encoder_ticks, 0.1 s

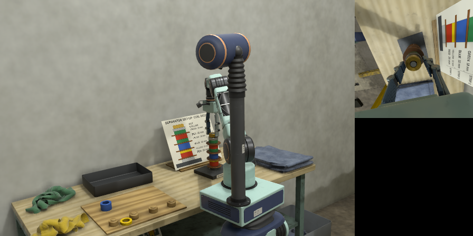R joints 31 46 -11 55 8 80 -127, 539 -376 1109, 0 0 -100, 100 -6 0, 59. Torso joints 421. Base. Camera -942 1148 1674, 74 -63 -22, -66 -75 -5
2405,2576,1927,2669,2136,2956,607,59,421,0,0,2048

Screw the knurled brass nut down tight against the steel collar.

2421,2574,1962,2670,2110,2953,327,59,421,0,0,2048
